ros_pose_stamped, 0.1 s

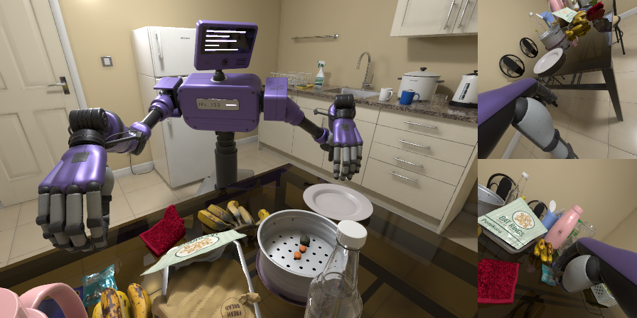R 1172 -72 840, 27 13 -95, 86 41 30, 0, tips 35 101 203, 36 123 219, 7 123 219, -22 124 213, -48 127 191. L 434 672 733, -1 0 -100, -100 0 1, 168, tips 26 18 216, 37 -182 218, 7 -183 219, -22 -184 213, -49 -181 180. Camera 1572 362 1272, -89 -15 -42, -17 99 0
right_pose: {position: {x: 1.1716, y: -0.0721, z: 0.8399}, orientation: {x: 0.528, y: 0.835, z: 0.130, w: 0.081}}
right_gripper: {position: 0.0000}
right_thumb: {thumb_x: 0.0354, thumb_y: 0.1009, thumb_z: 0.2035}
right_index: {index_x: 0.0365, index_y: 0.1227, index_z: 0.2193}
right_middle: {middle_x: 0.0069, middle_y: 0.1228, middle_z: 0.2192}
right_ring: {ring_x: -0.0219, ring_y: 0.1236, ring_z: 0.2126}
right_little: {little_x: -0.0484, little_y: 0.1271, little_z: 0.1913}
left_pose: {position: {x: 0.4338, y: 0.6723, z: 0.7330}, orientation: {x: 0.708, y: -0.706, z: -0.003, w: 0.001}}
left_gripper: {position: 0.1680}
left_thumb: {thumb_x: 0.0263, thumb_y: 0.0185, thumb_z: 0.2162}
left_index: {index_x: 0.0369, index_y: -0.1824, index_z: 0.2183}
left_middle: {middle_x: 0.0070, middle_y: -0.1830, middle_z: 0.2192}
left_ring: {ring_x: -0.0219, ring_y: -0.1840, ring_z: 0.2127}
left_little: {little_x: -0.0491, little_y: -0.1808, little_z: 0.1800}

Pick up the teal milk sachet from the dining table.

right_pose: {position: {x: 1.1735, y: -0.0711, z: 0.8384}, orientation: {x: 0.527, y: 0.835, z: 0.131, w: 0.084}}
right_gripper: {position: 0.0002}
right_thumb: {thumb_x: 0.0349, thumb_y: 0.1010, thumb_z: 0.2027}
right_index: {index_x: 0.0365, index_y: 0.1230, index_z: 0.2193}
right_ring: {ring_x: -0.0218, ring_y: 0.1244, ring_z: 0.2126}
right_little: {little_x: -0.0484, little_y: 0.1269, little_z: 0.1913}
left_pose: {position: {x: 0.4337, y: 0.6720, z: 0.7327}, orientation: {x: 0.708, y: -0.706, z: -0.004, w: 0.001}}
